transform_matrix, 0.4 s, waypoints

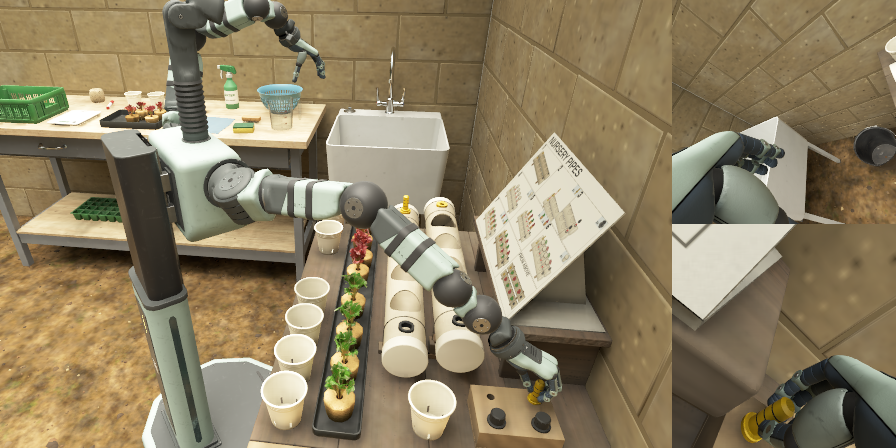R 390 -802 86, 13 -12 -98, 55 -82 17, 9, tips 12 28 104, 18 51 105, 3 49 105, -10 45 103. L 467 149 483, 0 0 -100, -100 0 0, 81, tips 13 10 103, 18 -89 104, 3 -89 105, -11 -90 102. Base. Camera -271 -1093 796, 49 72 -50, 83 -56 0
right matrix: 0.827 0.548 0.126 0.390 0.561 -0.818 -0.125 -0.802 0.035 0.174 -0.984 0.086; gripper: 0.009; thumb: 0.012 0.028 0.104; index: 0.018 0.051 0.105; middle: 0.003 0.049 0.105; ring: -0.010 0.045 0.103
left matrix: 0.000 -1.000 -0.002 0.467 -1.000 0.000 0.002 0.149 -0.002 0.002 -1.000 0.483; gripper: 0.081; thumb: 0.013 0.010 0.103; index: 0.018 -0.089 0.104; middle: 0.003 -0.089 0.105; ring: -0.011 -0.090 0.102
base: 0.000 0.000 0.000

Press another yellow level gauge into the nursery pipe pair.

right matrix: 0.803 0.581 0.134 0.390 0.595 -0.795 -0.120 -0.773 0.036 0.176 -0.984 0.218; gripper: 0.000; thumb: 0.014 0.042 0.099; index: 0.017 0.041 0.102; middle: 0.003 0.046 0.104; ring: -0.010 0.046 0.103
left matrix: 0.000 -1.000 -0.003 0.467 -1.000 0.000 0.001 0.149 -0.001 0.003 -1.000 0.483
